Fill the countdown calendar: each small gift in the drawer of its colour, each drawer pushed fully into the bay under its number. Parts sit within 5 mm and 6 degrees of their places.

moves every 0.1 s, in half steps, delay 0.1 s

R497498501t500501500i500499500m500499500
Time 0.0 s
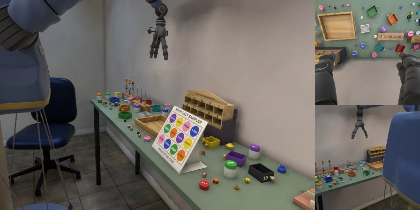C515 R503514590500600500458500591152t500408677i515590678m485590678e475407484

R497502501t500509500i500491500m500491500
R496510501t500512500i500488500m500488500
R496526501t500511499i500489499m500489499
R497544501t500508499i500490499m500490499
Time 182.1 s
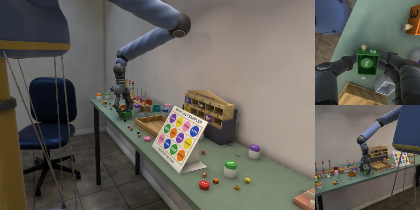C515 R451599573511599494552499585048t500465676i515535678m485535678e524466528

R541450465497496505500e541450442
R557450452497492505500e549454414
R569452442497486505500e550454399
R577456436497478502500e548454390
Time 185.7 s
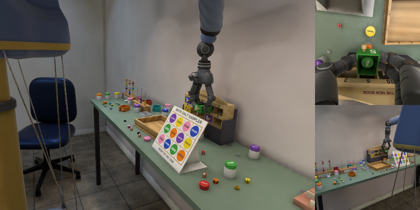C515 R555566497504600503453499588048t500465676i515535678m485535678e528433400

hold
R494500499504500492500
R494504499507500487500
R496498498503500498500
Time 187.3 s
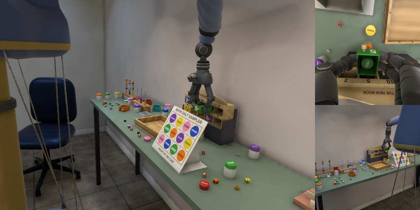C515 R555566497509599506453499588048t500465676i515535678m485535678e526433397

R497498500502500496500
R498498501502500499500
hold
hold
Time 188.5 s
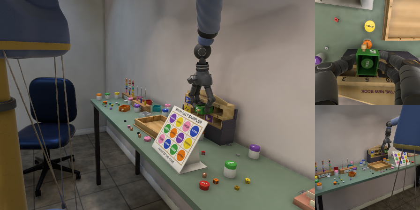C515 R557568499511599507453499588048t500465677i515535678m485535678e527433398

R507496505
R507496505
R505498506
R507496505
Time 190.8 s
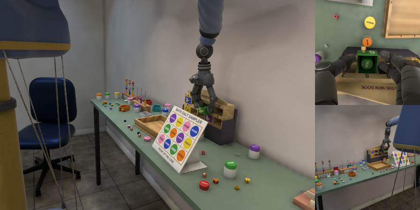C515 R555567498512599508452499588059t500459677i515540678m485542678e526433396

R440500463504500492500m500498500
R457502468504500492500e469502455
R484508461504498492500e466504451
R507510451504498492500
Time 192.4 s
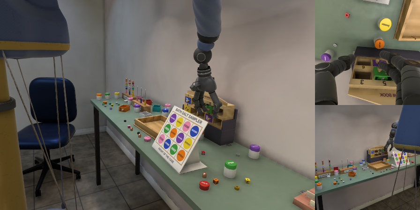C515 R564571489522597512451500587059t500458677i515540678m485540678e520433387

R509494508m500499500
hold
hold
hold
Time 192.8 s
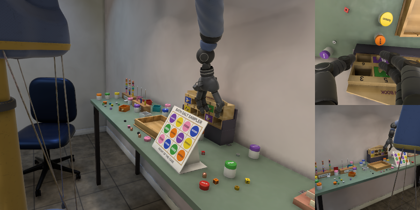C515 R565570489522597512450500587059t500458677i515540678m485541678e521433388

R492498496m500498500
R481496489
R468494482
R458490480m500500499
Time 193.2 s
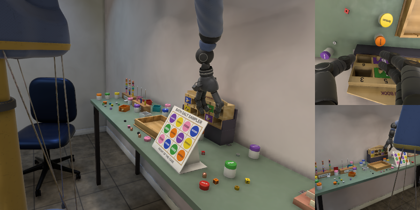C515 R563570488522597512451500587059t500458677i515540678m485539678e519433385

R463484479m500501500
R470478485
R476476489e481506477
R483480491e484508477
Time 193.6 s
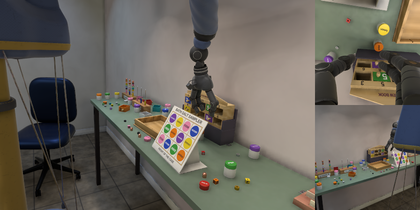C515 R556567484523597512451501587059t500458677i515540678m485540678e515432380

R489486496e493502488
hold
hold
hold
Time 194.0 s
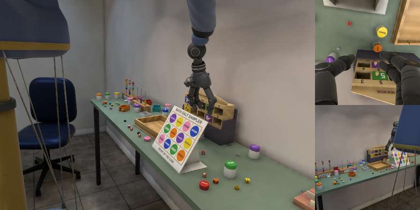C515 R554565484522597512451500587059t500458677i515540678m485540678e514433379

B500501500
B504506497
B510515491
B517526485
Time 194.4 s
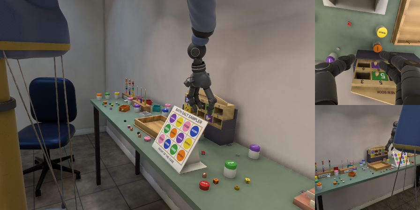C515 R553566484522597512452500588059t500458677i515540678m485540678e512433380

B523536480
B529544476
B532549472
B535553470
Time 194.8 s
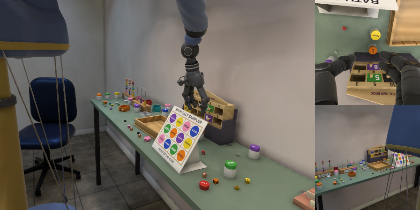C515 R546565489523597511457500590059t500458677i515540678m485540678e496433388

B536554470
B535552471
B532548473
B528543476
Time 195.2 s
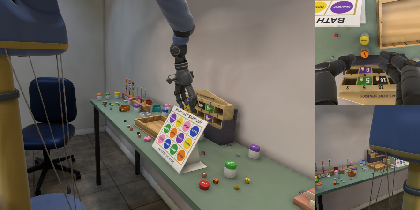C515 R536565496524597508465501594059t500458677i515540678m485540678e478433400

B522535480
B515524486
B509513493
hold
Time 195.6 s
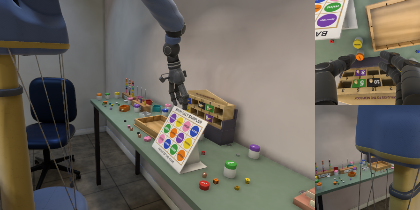C515 R530565501525597507471501596059t500458677i515540678m485540678e468433406

hold
hold
hold
hold
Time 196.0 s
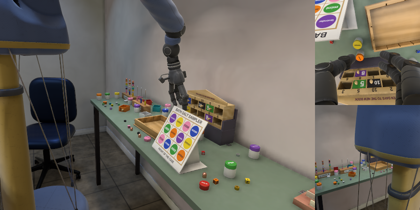C515 R530566500524597507471500596059t500458677i515540678m485540678e468433406

R487494513t500509500i500492500m500491500
R479494522t500512500i500488500m500488500
R463492539t500512500i500488500m500488500
R446488559500496500500t500513500i500488500m500487500
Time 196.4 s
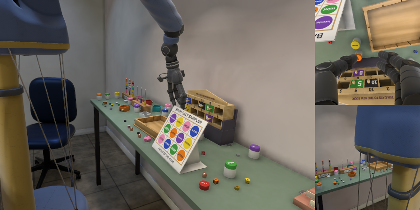C515 R527565504525597507471501596041t500468677i515531678m485531678e471433408

R430490582499492502500t500502500i500499500m500499500
R420494595499488502500t500506498i500496499m500495499
R413502602497480503500t500504500i500497500m500496500
R412508601499474504500i500496500m500495500
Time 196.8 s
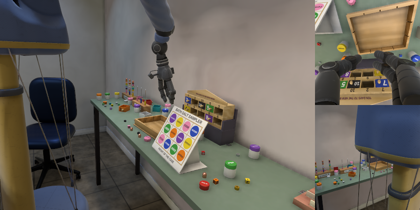C515 R510564524523597508462501592024t500477676i515524678m485523678e483433420

R412512601498470506500i500496500m500496500e569510583
R413514600498466506500t500503499i500498500m500497499e569510593
R415514601498464506500t500510496i500493498m500492497e570508604
R413518600496464507500t500501500i500498500m500499500
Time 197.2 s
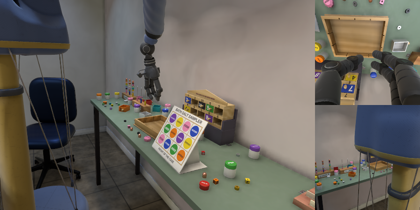C515 R492568546517598511441501581014t500482675i515519677m485517677e498436441

R415518601495462506500t500497501m500502501
R412520598495462506500
R414518598496464505500i500501501e550524634
R416518596496466505500e542524641
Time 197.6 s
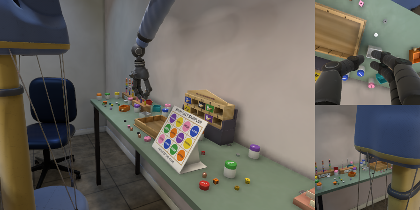C515 R474573567510599511421501561016t500480676i515519678m485519678e512441472

R419518596496466505500e532524648
R419520596495466503500e525530650
R420520595496466502500e515528649
R420518592496466502500e506526644
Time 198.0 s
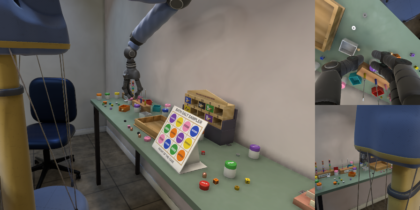C515 R457578588505599510408501540017t500480676i515519678m485519678e518446507

R420518592495466503500e496526644
R420518595495466503500e485528645
R419520596496466502500e474530645
R417520595494466501500e469524645
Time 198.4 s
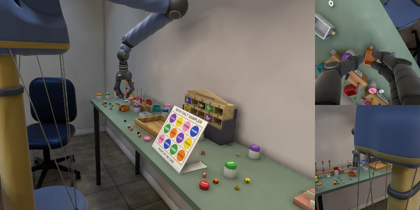C515 R440582608501600506401500515017t500480676i515519678m485519678e515452540

R416520596494466501500e459522645
R415518601494466501500
R413518600496466499500
R412518601496470499500e435522630
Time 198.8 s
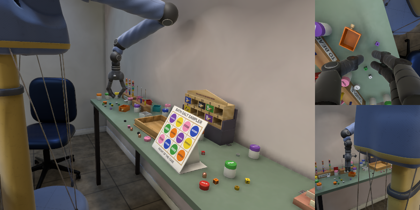C515 R425586627500600502400500493017t500480676i515519678m485519678e504457572

R414520598497476500500e429520621
R420518595498482499500
R428520581498488499500
R444526562500492500500
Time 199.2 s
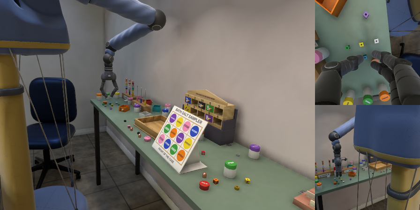C515 R408591647500600499403500476017t500480676i515519678m485519678e488462597

R463530542
R479528522
R491520508
R496510502
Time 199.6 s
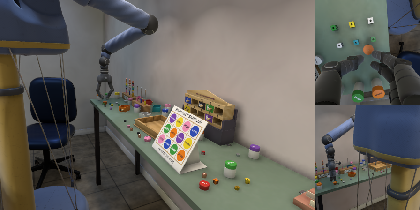C515 R401597655500600499403500474017t500480676i515519678m485519678e482467602

hold
hold
hold
R498498499
R499498494
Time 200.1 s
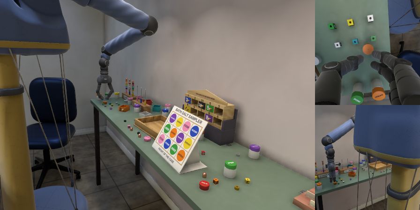C515 R401598655500600500403500474017t500480676i515519678m485519678e482467602

R499500492
R499502489
R499502489
R499504492
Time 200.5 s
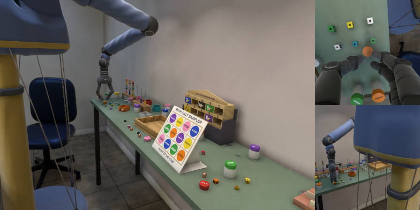C515 R401599653500600500403500474017t500480676i515519678m485519678e483468600

R498506493
R497508497
R497508500
R497508500
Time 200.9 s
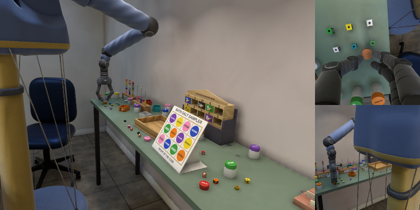C515 R401601652500600500403500474017t500480676i515519678m485519678e483469600

R498508499e500500500
R500508500501500498500
R499508502
R497512500
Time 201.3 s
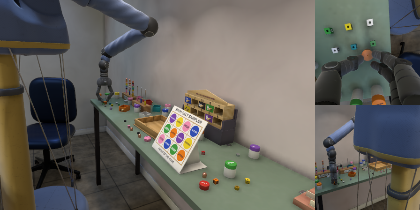C515 R401602652500600500403500474017t500480676i515519678m485519678e483469600

R497496500
Rt500499501
R499500502t500500501
hold
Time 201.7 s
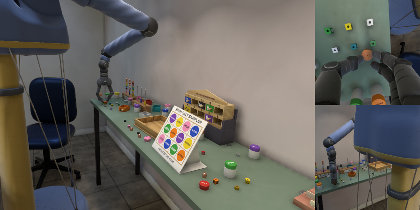C515 R401602652500600500403500474017t500479677i515520678m485519678e483469601

hold
hold
Rt500516494i500488496m500507500
Rm500512503
Rt500513495i500490496m500512503
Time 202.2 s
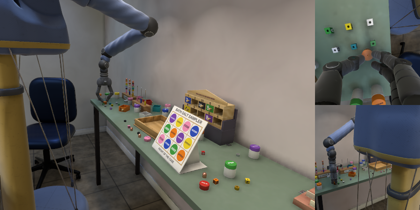C515 R401602652500600500403500474014t500486675i515517677m485527680e483469600

Rt500508496i500492497m500512502
Rm500513502
Ri499492498m500513502
Ri499493498m500513501
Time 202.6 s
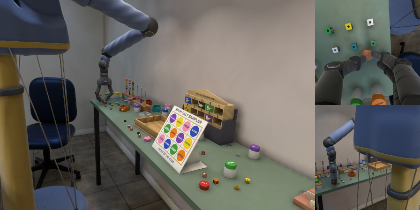C515 R401602652500600500403500474021t500486674i515518677m485543682e483469600

Rt500507497i499493498m500513500
hold
hold
hold
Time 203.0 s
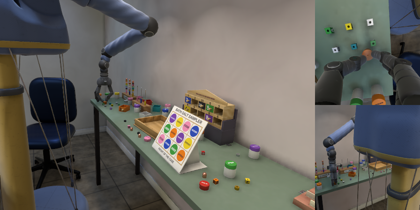C515 R401602652500600500403500474027t500486674i515518678m485553682e483469600

R497494500
R498486499
R502472494
R509460489m500513499
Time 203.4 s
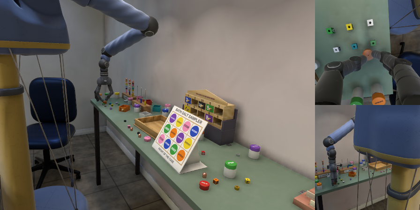C515 R402599652500600500403500474026t500487674i515519678m485553682e484467600

R519460480
R531468469m500513498
R548478457500502500500m500513498e546476447
R561484444500504500500m500513497e553476432
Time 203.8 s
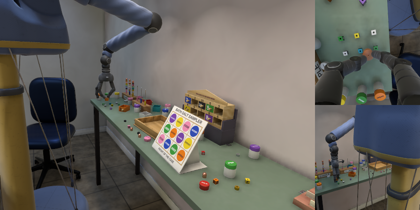C515 R409592646500600501403501475034t500487674i515519678m485569680e491462593

R574488432m500511497e561476413
R583486424499504502500
R587486422499504502500
R585486422
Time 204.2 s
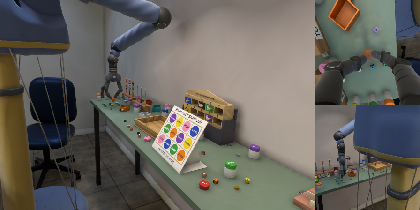C515 R426590630500600501403500477039t500487674i515519678m485580678e504457572

R576488430498502499500e546474400
R565490440498504499500e538474410
R550498455e526486428
R535506467e517496444
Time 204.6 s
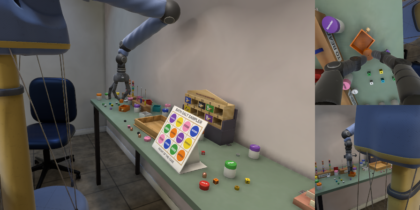C515 R441588617500600501402500479040t500487674i515519678m485580678e512452553

R519512480e509504466
R510514490e505506481
hold
hold
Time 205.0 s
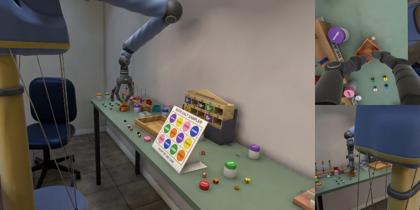C515 R445591614500600500402500479040t500487674i515519678m485580678e513453549

R496498499
hold
hold
hold
R500504503
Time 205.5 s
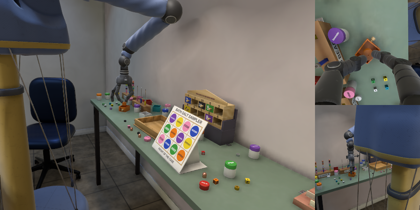C515 R444591614500600500402500479040t500487674i515519678m485580678e513453549

R503512503
R502520501
R499524502
R497524500
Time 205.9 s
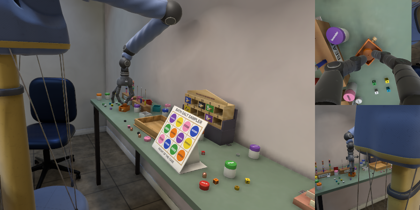C515 R445596614500600500402500479040t500487674i515519678m485580678e512456549

R496520499
R496516499
R497510500
R499504502
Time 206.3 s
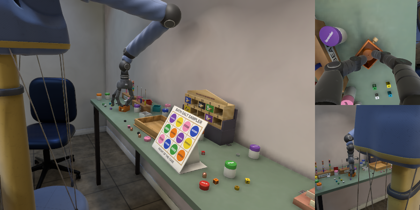C515 R445600614500600500402500479040t500487674i515519678m485580678e512459549

hold
hold
hold
R493496499t500494503i500499500m500490501
R491494498m500487501
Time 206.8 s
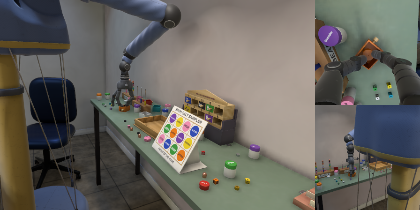C515 R445600614500600500402500479039t500487674i515519678m485580678e512459549

R493484499t500495502m500487500
R497476500i500501500m500489500
R497476500502504501500m500489500
R497482497504510501500m500488500
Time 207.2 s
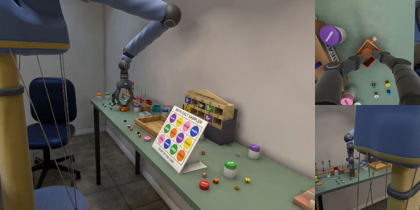C515 R444596614500600501402500480036t500482677i515518678m485562678e512457548

R497488495510520500500m500488500e510498459
R498492490514532501500m500488500e511508439
R496496486523546501500m500488500e512518416
R494498482527554499500m500488500e507528410
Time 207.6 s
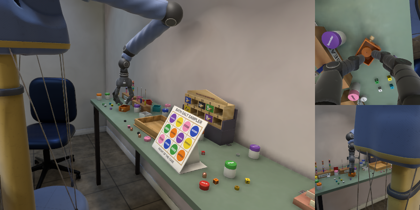C515 R444595613500600508400500498029t500482677i515518678m485549678e514459537

R491498482525552497500m500488500e501534420
R493498486521546497500m500488500
R494498492515532497500m500488500
R495498493510518498500m500488500
